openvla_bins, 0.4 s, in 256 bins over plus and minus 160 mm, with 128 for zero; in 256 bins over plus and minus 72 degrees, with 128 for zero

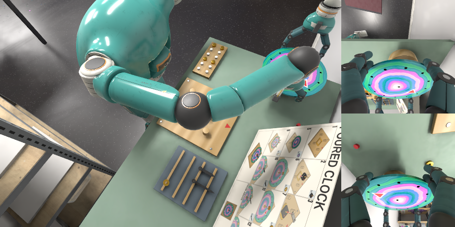R 391 -81 718, 27 21 94, -81 -47 34, 111, tips 0 -65 145, 12 63 147, -12 64 146. L 505 -242 773, 0 58 81, 82 46 -33, 111, tips 0 65 146, 12 -63 147, -12 -64 147. Base. Camera 1594, -10 -42 -90

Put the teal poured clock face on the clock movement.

75 153 121 126 122 115 218 128 128 128 128 128 128 128 127 128 55 144 128 126 122 115 193 128 128 128 128 128 128 128 129 127 128 128 128
